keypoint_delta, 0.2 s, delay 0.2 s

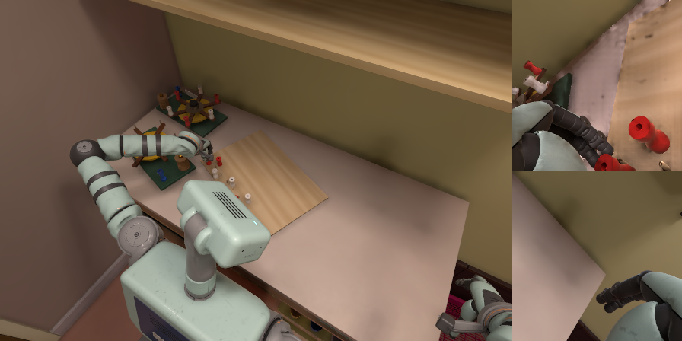R 360 587 127, 0 100 0, 53 0 84, 81, tips 13 -10 103, 18 89 104, 3 90 105. L -217 868 744, 0 100 0, -19 0 -98, 14, tips 13 -27 104, 21 -53 105, 5 -54 105. Base. Camera 919, -2 79 61, 100 3 0

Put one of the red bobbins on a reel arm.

R500500500500500500500500500 L498461500502500514496500486t501492498i499504499m500504499
